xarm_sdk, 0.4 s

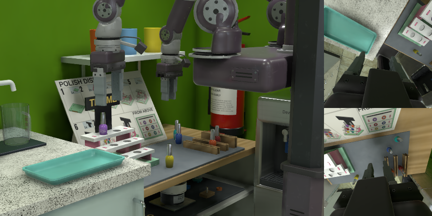R 490 -135 196, 3 1 -100, 1 -100 -1, 30. L 278 348 277, 0 -1 -100, 30 -96 1, 73. Base. Camera -646 1193 493, 65 -74 -19, -75 -66 0
right.set_servo_cartesian([489.5, -134.7, 196.3, -179.5, -1.8, 0.8])
right.set_gripper_position(268)
left.set_servo_cartesian([278.4, 348.5, 276.8, 179.7, 0.1, 17.2])
left.set_gripper_position(661)
base.move(0.0, 0.0, 0.0)

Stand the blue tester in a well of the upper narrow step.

right.set_servo_cartesian([489.0, -193.5, 124.1, -179.7, -0.1, 0.3])
left.set_servo_cartesian([278.4, 348.0, 276.9, 179.8, 0.1, 17.2])
